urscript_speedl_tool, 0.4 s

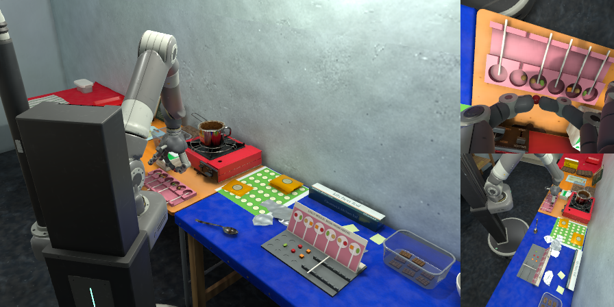R -243 831 1453, -5 100 3, -81 -6 59, 7, tips 0 -17 158, 30 117 164, 0 13 160, -30 114 166. Base. Camera 917, 0 46 89, 100 1 0

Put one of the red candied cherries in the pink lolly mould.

speedl(in_tool([-0.044, 0.224, 0.054, -0.01, -0.01, 0.00]), a=5)
rq_move(250)
set_thumb([0.000, 0.000, 0.000])
set_index([0.000, 0.000, 0.000])
set_middle([0.000, 0.000, 0.000])
set_ring([0.000, 0.000, 0.000])
set_base([0.000, 0.000, 0.000])
